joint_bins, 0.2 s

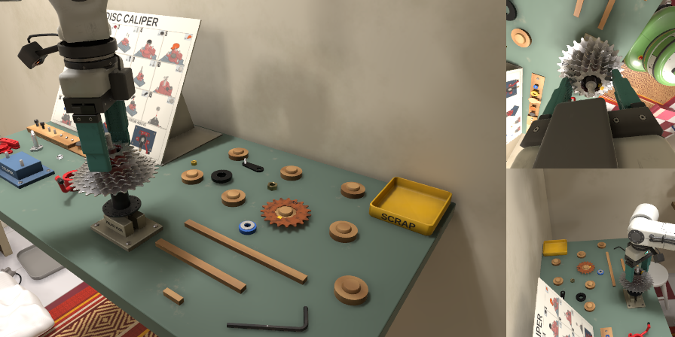R joints -104 70 104 120 -65 -89 28, 581 206 142, 0 0 -100, -74 -68 0, 70. Torso joints 544. Base. Camera 363 -317 395, 60 63 -48, 71 -70 -2

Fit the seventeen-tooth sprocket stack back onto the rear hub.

128 127 129 127 129 129 128 164 128 128 128 128
